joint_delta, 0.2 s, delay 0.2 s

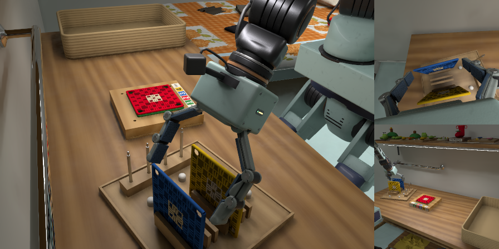R joints -31 31 -12 110 -9 5 21, 614 204 121, 56 11 -82, 20 -98 0, 138. Torso joints 312. Camera 763 489 459, -39 -72 -57, -89 46 3

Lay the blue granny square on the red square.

R500499501500500501500478
